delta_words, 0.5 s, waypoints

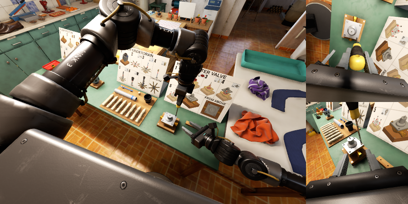R 189 573 282, -50 43 75, 83 0 55, 46. L 141 468 383, 0 100 0, 44 0 90, 33. Base. Camera 706, 0 79 62, 100 0 0

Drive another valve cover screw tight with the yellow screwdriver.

R right 0 L right 2 down 6 cw 34 close 32 B500500500
